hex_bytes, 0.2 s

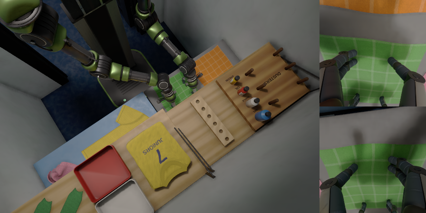R 54 1380 306, 0 100 1, -56 -1 83, 70, tips 0 -44 145, 12 43 147, -12 43 147. L 190 1380 395, 0 100 1, 53 1 -85, 71, tips 0 44 146, 12 -44 147, -12 -44 147. Base. Camera 1376, 0 98 19, 100 0 0

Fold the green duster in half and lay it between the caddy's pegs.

80380A7F28008008008568008437FF8007C48028007C38037FF7F67FE8067FB8098408007C27FF80083A802800836801800800800
